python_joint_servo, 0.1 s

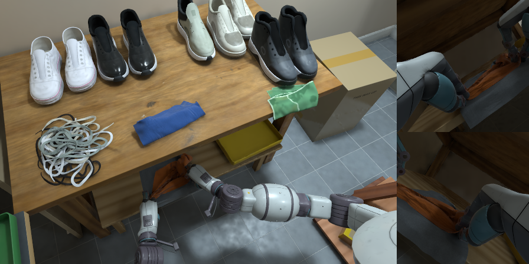R joints 74 17 -62 99 -27 -53 64, 812 146 386, 54 16 -83, 80 23 56, 0, tips 18 47 153, 31 60 154, 5 63 154. L joints 36 43 -10 107 10 -8 31, 772 338 388, 65 -17 -74, -72 18 -68, 0, tips 15 -51 153, 29 -62 154, 6 -74 153. Torso joints 90. Base. Camera 342 344 1495, 50 -25 -83, -43 -90 1
right.servo_j([1.287, 0.292, -1.078, 1.733, -0.465, -0.922, 1.120])
right.gripper.move(0.000)
right.move_thumb(0.018, 0.047, 0.153)
right.move_index(0.031, 0.060, 0.154)
right.move_middle(0.005, 0.063, 0.154)
left.servo_j([0.628, 0.756, -0.169, 1.866, 0.172, -0.137, 0.536])
left.gripper.move(0.000)
left.move_thumb(0.015, -0.051, 0.153)
left.move_index(0.029, -0.062, 0.154)
left.move_middle(0.006, -0.074, 0.153)
torso.move(0.090)
base.move(0.000, 0.000, 0.000)

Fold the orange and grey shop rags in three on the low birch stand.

right.servo_j([1.285, 0.291, -1.078, 1.727, -0.472, -0.918, 1.123])
right.move_thumb(0.023, 0.065, 0.147)
right.move_index(0.029, 0.049, 0.149)
right.move_middle(0.006, 0.058, 0.152)
left.servo_j([0.578, 0.697, -0.125, 1.854, 0.134, -0.062, 0.511])
left.move_thumb(0.023, -0.068, 0.147)
left.move_index(0.028, -0.049, 0.149)
